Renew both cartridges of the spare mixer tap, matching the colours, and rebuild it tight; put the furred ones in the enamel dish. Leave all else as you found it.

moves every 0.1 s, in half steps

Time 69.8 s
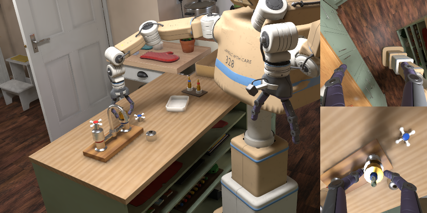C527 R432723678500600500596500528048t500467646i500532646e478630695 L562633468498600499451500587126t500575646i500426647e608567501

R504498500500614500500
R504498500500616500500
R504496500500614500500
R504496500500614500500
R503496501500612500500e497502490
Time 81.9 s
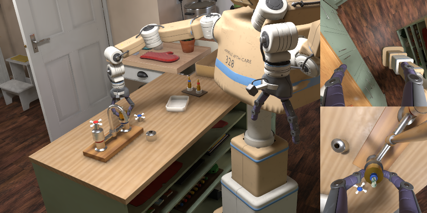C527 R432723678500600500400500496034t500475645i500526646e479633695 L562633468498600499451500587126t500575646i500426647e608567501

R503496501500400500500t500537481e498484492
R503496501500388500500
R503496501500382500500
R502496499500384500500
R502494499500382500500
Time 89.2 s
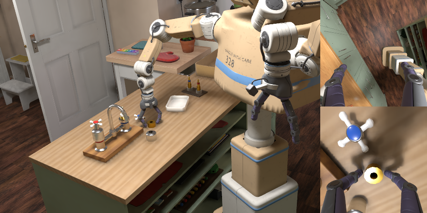C527 R464749695500600500593500537050t500466645i500533646e490634715 L562633468498600499451500587126t500575646i500426647e608567501

R503444501500502500500
R502420499500504500500
R495404496500506500500
R486400492500508500500
R470404483501508497500
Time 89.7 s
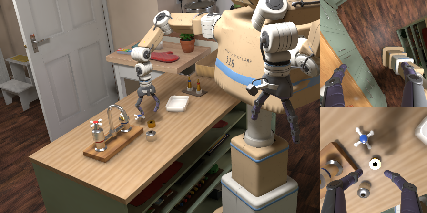C527 R462729694499600500594501533051t500466645i500533646e495626723 L562633468498600499451500587126t500575646i500426647e608567501

R454408475501508497500
R440420467502508499500
R432434461502508499500
R425442457500508500500
R425446457500508500500e449468423
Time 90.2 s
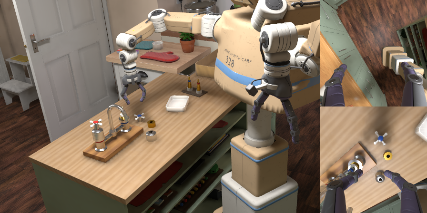C527 R446709685500600500597500526051t500466645i500533646e487621713 L561633468498600499451500587126t500575646i500426647e608567501

R430456462500508500500e453464421
R438468468501508502500e461476423
R464494481e475500443
R485512490501502502500
R499514498501502502500
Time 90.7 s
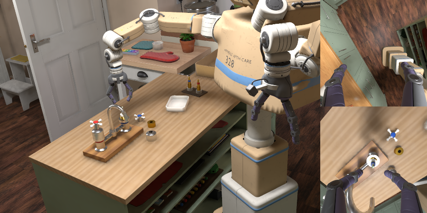C527 R433705678500600500598500521051t500466645i500533646e479617698 L562633468498600499451500587126t500575646i500426647e608567501

hold
R503498501
hold
hold
hold
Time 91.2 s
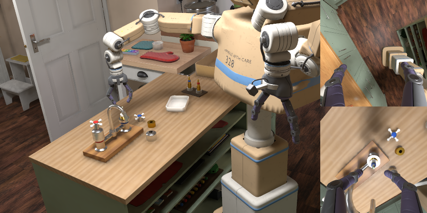C527 R432706678500600500598500520051t500466645i500533646e479617698 L562633468498600499451500587126t500575646i500426647e608567501

hold
hold
R503506501t500502500i500496499
R503520501t500511498i500483496
R504534500t500505500i500493499
R504544500t500514497i500481495
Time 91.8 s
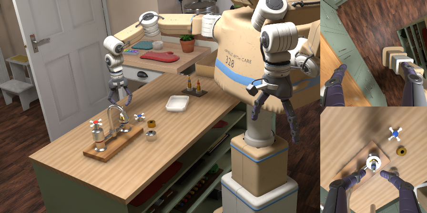C527 R432712678500600500598500520033t500473645i500523644e479620697 L562633468498600499451500587126t500575646i500426647e608567501

R504550500t500496502i500508503
R503550501i500509503
R503538501
R503526501
R504512500t500499500i500502500
